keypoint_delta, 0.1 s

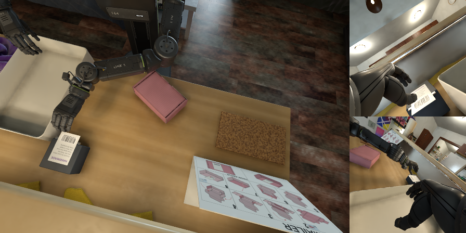R -489 518 443, 18 98 -7, 37 -14 -92, 59, tips 12 4 104, 18 74 105, 4 75 105, -10 75 102, -23 77 91. L -362 567 146, -36 75 -56, 19 64 74, 26, tips 13 -20 105, 18 -59 105, 4 -58 105, -11 -59 102, -23 -61 92. Base. Camera 711, 6 95 31, 100 -6 0

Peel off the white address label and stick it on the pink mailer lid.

R500500500499500504503499496t500500500i500500500m500501500r500499500l500500500 L500504498499498497501503504t500500500i500500500m500501500l500500500 B500500500
